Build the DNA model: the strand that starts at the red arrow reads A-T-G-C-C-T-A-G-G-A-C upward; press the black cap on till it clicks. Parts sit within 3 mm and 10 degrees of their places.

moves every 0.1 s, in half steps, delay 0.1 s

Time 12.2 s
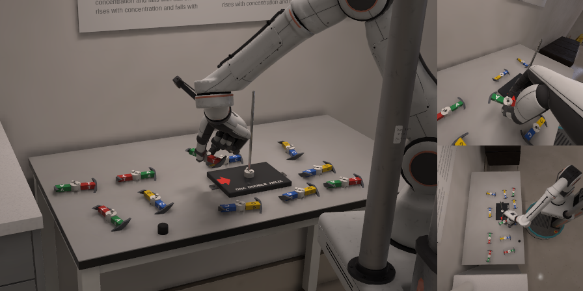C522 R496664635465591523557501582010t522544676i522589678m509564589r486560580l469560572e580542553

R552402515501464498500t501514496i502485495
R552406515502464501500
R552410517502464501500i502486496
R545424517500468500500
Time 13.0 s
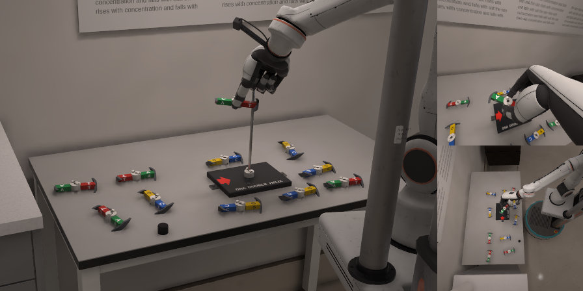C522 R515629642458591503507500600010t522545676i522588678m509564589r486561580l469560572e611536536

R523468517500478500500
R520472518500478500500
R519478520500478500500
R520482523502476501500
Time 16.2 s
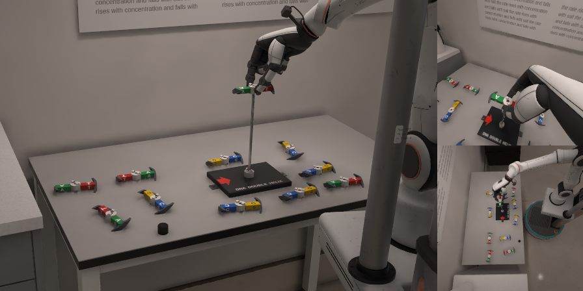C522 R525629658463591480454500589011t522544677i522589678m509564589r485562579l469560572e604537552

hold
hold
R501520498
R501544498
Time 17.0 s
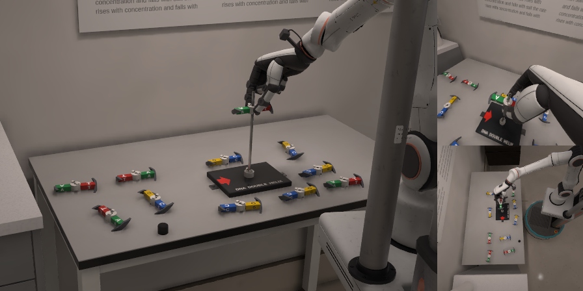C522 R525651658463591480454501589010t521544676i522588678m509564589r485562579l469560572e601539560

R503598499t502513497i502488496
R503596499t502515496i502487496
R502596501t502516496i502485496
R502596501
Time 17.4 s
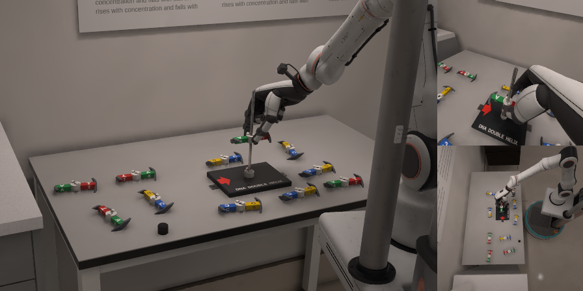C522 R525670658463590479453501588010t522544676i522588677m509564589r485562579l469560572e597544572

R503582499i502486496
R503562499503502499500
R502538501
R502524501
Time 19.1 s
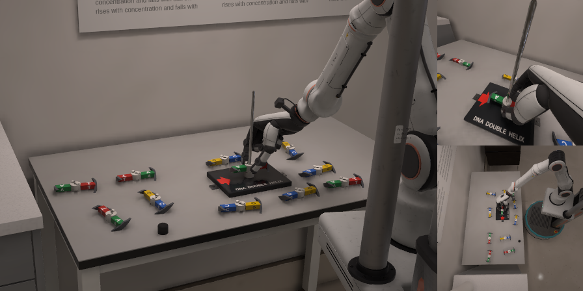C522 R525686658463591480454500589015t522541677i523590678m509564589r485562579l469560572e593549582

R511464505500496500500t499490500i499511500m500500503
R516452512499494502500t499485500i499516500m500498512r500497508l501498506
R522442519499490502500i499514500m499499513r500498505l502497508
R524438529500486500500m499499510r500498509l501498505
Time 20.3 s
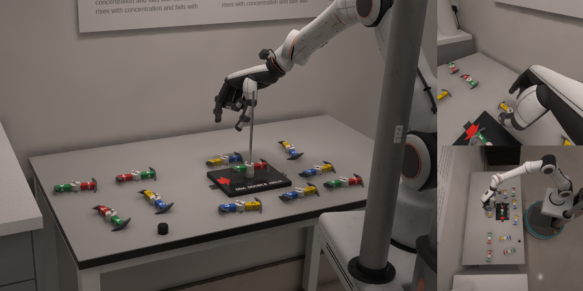C522 R503663680471591469429502571040t521524677i521609678m509562605r486557593l469556583e586560594

R390510486503496503500
R388512479503498503500
R392518472
R397524465
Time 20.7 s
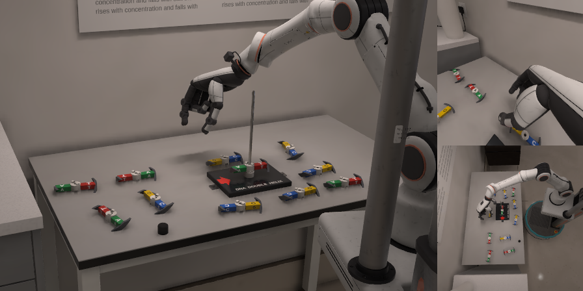C522 R479666676472591468427502569040t521524677i521609678m509562605r486557594l470555584e575567596

R399532456501504503500
R406538452501506503500
R413544446503508503500
R416548443502510501500
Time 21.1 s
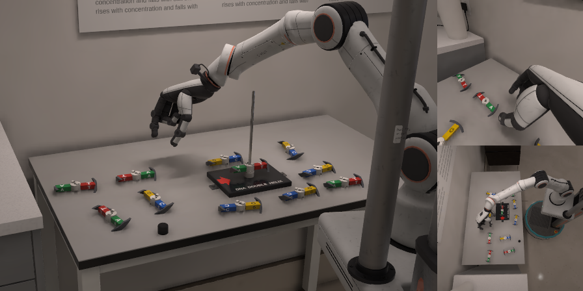C522 R458674666471591469430501571040t521524677i521609678m509562605r486557594l470555584e564572594

R430548447502510501500
R445544457501508503500
R464536468501506503500
R481526480502504501500
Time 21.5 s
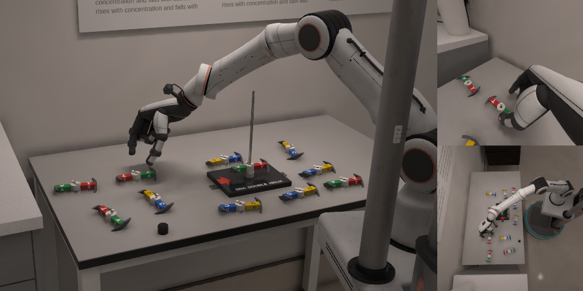C522 R446684657469591471434501575040t521524677i521609678m509562605r486557594l470555584e557577591

R493510490
R498504495
hold
hold
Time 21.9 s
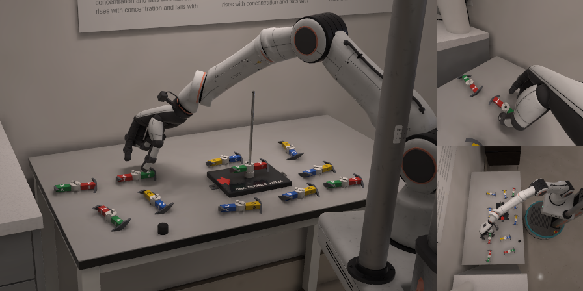C522 R444686656469591472434501575040t521524677i521609678m509562605r486557594l470555584e556577590

hold
R503508495t500507500i500495500
R503520493t500512500i500489500
R501532494t500513500i500489500
R502532496t500511500i500489500
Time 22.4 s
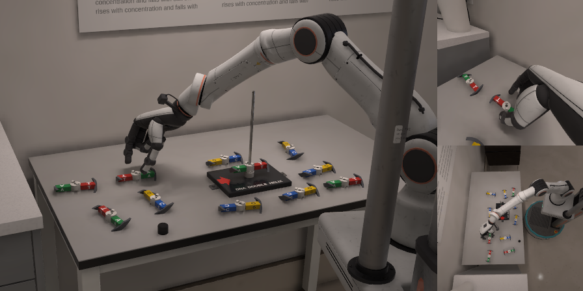C522 R444690655469591472434501575028t521532677i521602678m509562605r486557594l470555584e555579591

R502528496t500510500i500489500
R503518499t500510500i500489500
R503508499t500510500i501489500
R503500499t500502499i500497499
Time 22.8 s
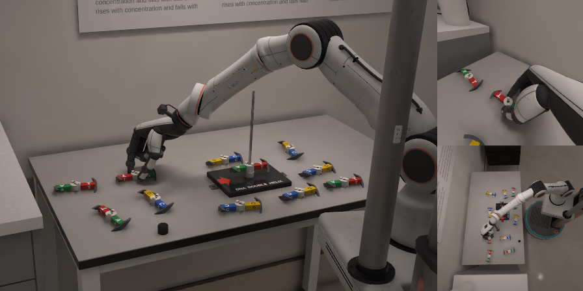C522 R444695655469591472434501575010t522544677i522590678m509562605r486557594l470555584e554582592

Rt500507497i501492497m500500496r500501497l500501497
Rt501512496i502488496r500500496l501501496
Rt501507498i501494498m500500495r500500496
Rt500505499i500496499m500500495r500500496l501501496
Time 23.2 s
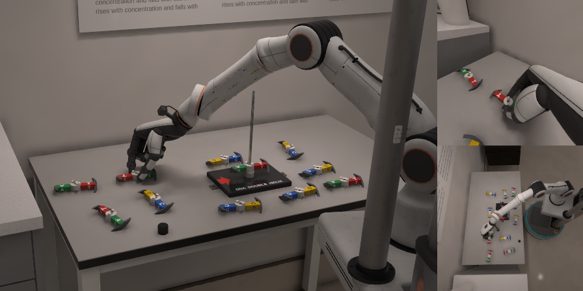C522 R444695655469591472434501575008t522545676i522587677m509562602r486557590l470556581e554582592

R503494499r500500496
R504482500m500500496r500501496l501501497
R509464500499498502500t501506499i501494499m500500496r500501496l500501497
R521446499499494502500
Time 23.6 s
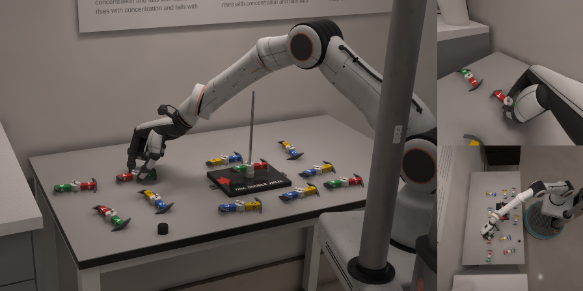C522 R445693655469591472434501575009t522545676i522588678m509562597r486558586l470557577e555580591

R535432501500490500500t501507498i501493498m500500496r500501496l500501497
R550420501500488500500t500507498m500500496r500501496l500501497
R563416503500484500500t500509498i501492498m500500496
R569416503500480500500t500510497i501490497m500501497r499502498
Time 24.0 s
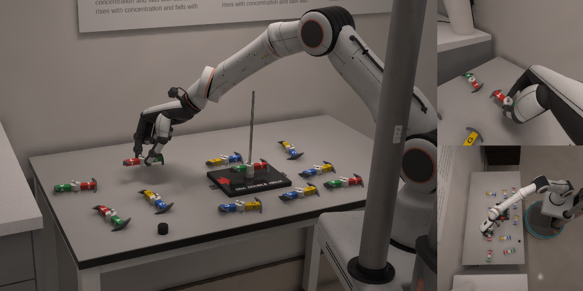C522 R453679655470591470429500570008t522545676i522588678m509562592r486559581l469559573e563569589

R572420502498480499500t501512497i502489497m500502498
R572422502498480499500t501513496i502487496r499502499
R572422502498478499500t501514496i502485496
R574420501498478499500
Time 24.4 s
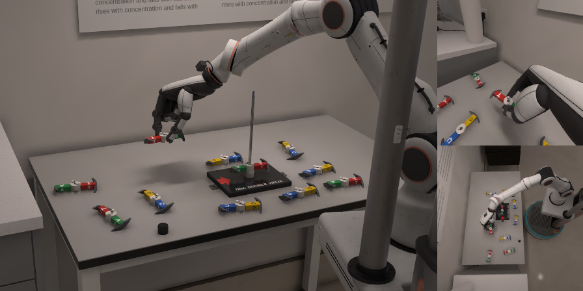C522 R468662656474591467420499560008t522546676i522588678m509564589r485560580l469559573e573560587

R574420501498480499500
R574422501498480499500
R574422501498480499500
R574422501498480499500
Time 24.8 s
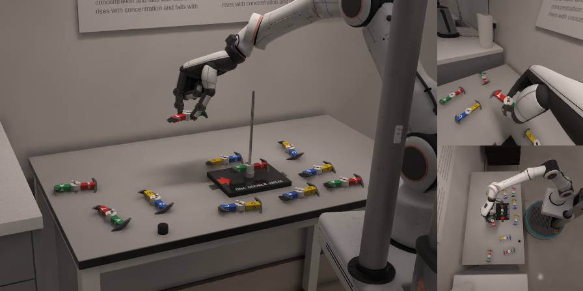C522 R486643657480591463411499546008t522546676i522588678m509564589r485561580l469559573e582555585

R575422500499478497500
R578424499499478497500
R578430499498480499500
R585438498496480498500
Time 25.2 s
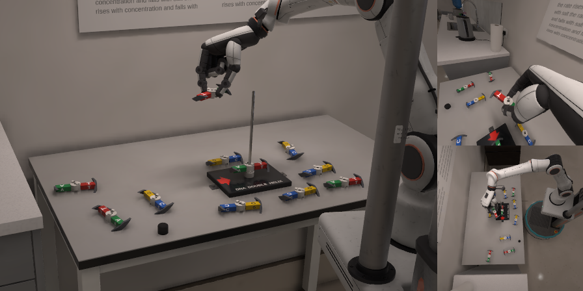C522 R501629658485591462406499535008t522546676i522588678m509564589r485561580l469559573e589552584

R589446497496478498500
R584472499498480499500
R574498501498484499500
R553514500496488498500
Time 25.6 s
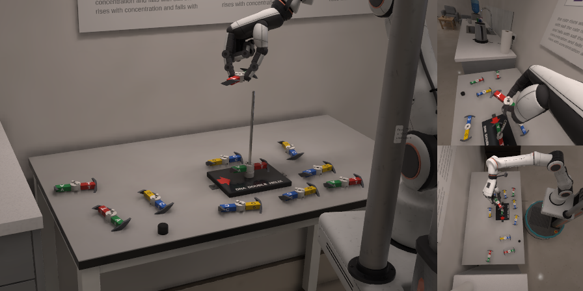C522 R519620658490591460402499522008t522546676i522588678m509564589r485561580l469559573e594551585

R531516499
R514512498499496497500
R505504498t501509498i501490497r500501499
Rt501505499i501494498l500500499
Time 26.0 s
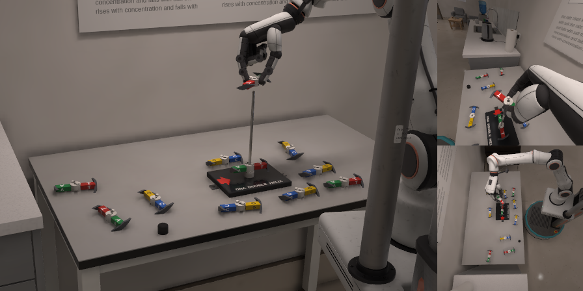C522 R525623658492591459402500517008t522546676i522588678m509564589r485561580l469559573e595552586

hold
Rl501500500
hold
hold
R501500498
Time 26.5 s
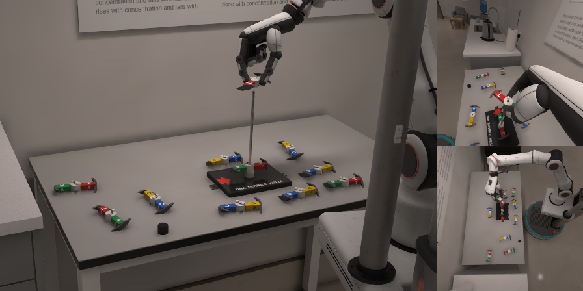C522 R525624658493591458401500517009t522545676i522588678m509564589r486561579l469559572e595552586

R501504498500498500500
R499508497500496500500
R501510498
R501510498
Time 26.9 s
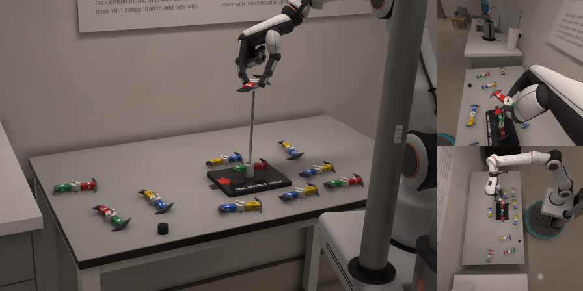C522 R524625658494591458401500515009t522545676i522588678m509564589r486561579l469559572e594552587

R503508499
R503508499
R503510497
R502510496
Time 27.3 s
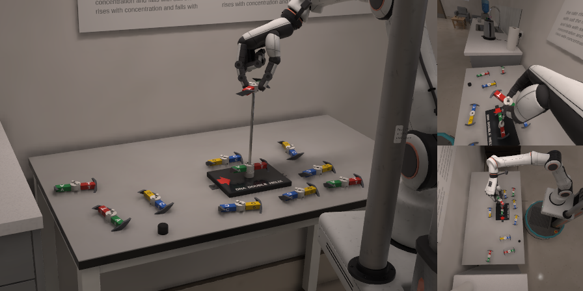C522 R525628658494591458401500515009t522545676i522588678m509564589r486561579l469559572e594553588

R501506498
hold
hold
R503502497
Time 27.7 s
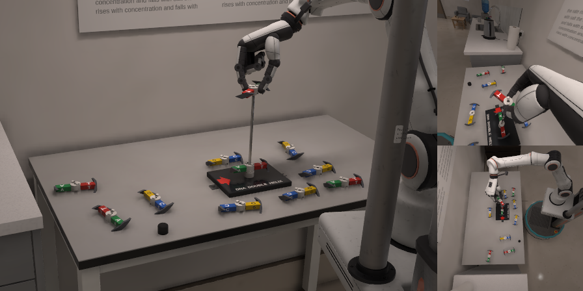C522 R524629658494591458401500515009t522545676i522588678m509564589r486561579l469559572e594553588

R503522499
R503546499
R501572498
R503590499
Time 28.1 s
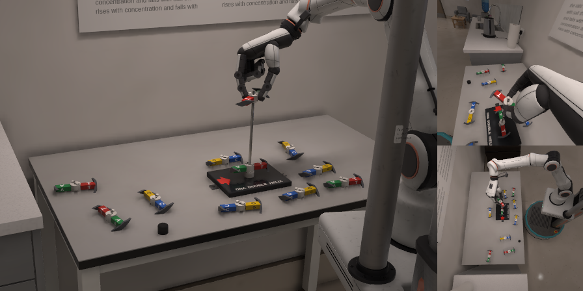C522 R525639658494591458401500515009t522545676i522588678m509564589r486561579l469559572e593555590

R503602499t500507498
R501608498502502501500t500509498i501492498
R501612498t500510497i501490497
R503606499t500512497i501489497
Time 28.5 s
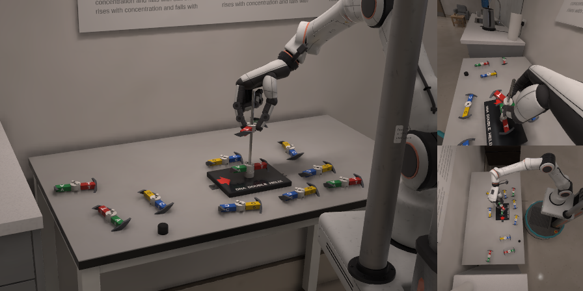C522 R524663658494590458401500515009t522545676i522587678m509564589r486561579l469559572e591560596

R503588499t501514496i502488496
R503568499t501515496i502486496
R501546498
R501528498
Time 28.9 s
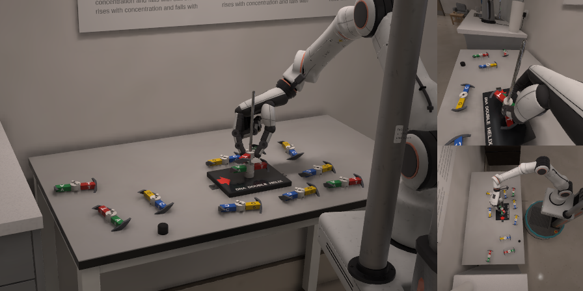C522 R525679658494590458401500515009t522545676i522587677m509564589r486561579l469559572e590566602

R501514498
R503508499t500510497i501491497
Rt500506499i501495499
hold
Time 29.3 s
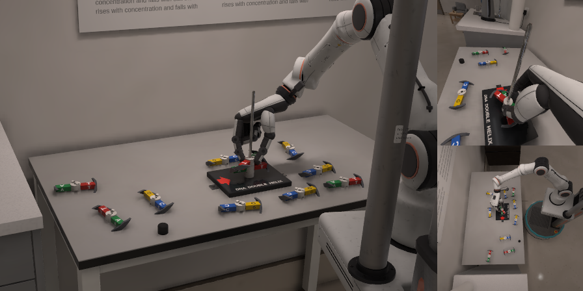C522 R525682658493591458401500515009t522545676i522588678m509564589r486561579l469559572e589567603

hold
Rt500503499i500497499
R500496500t500500499i500499500l500500501
R501494498t500499500i500501500l500500501
R501494498t500499500i500502500l501500500
R502486501t500498500l501500500
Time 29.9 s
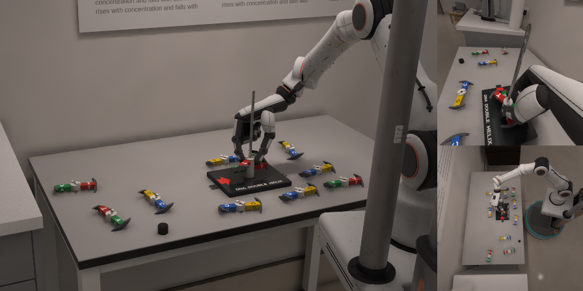C522 R525681658493591458401500515012t522543676i522589678m509564589r486561579l468559573e590567602

R502478501500498500500t500498500i499503500
R502468505500492500500t500491500i499508500m500497504r500497504l501498503
R500460509500486500500t500486500i500514500m500499505r500496505l501497505
R499460513500484500500t500484500i500516500m500499511r500497509l501497508
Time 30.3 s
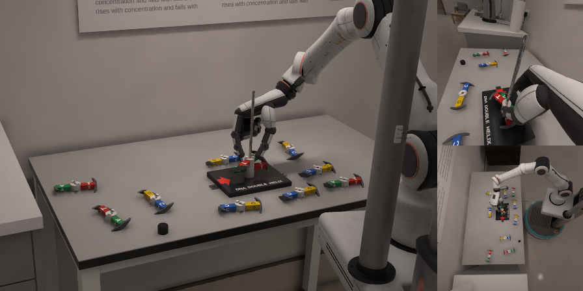C522 R525676659495591458401500511020t522537677i521595678m509562591r486559581l469558574e589567602

R497462516498480499500r500500506l500500505
R493464519498474499500m499500509r500500504l501500503
R486462520500470500500m499500506r500500503l501500502
R475462517500466500500r500500503l501500502
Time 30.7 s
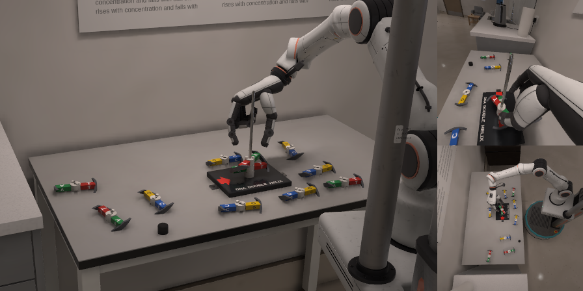C522 R524668663503591458400500494040t521524677i521609678m509562603r486558589l469556580e586574607

R465466513498464499500r500500503l500500502
R454476503498464499500r500500503l500500503
R445482490499466502500
R441490470499466502500r500499502
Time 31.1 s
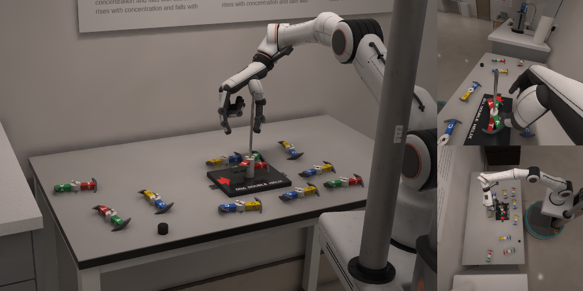C522 R514661665514591461406500466040t522524677i521609678m508562605r486558593l469556584e577590613

R443498452498464499500l501499501
R456504433498464499500
R472508423500464500500
R486510416500464500500
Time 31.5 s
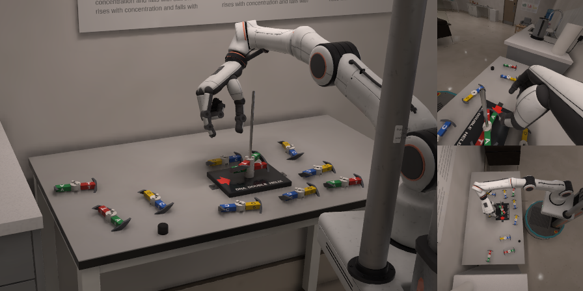C522 R505661655523591465417500445040t522524677i521609678m508562605r486557594l470555585e567595610

R498514415498464499500
R506520415498464499500
R513526416498464499500
R517532420500464500500
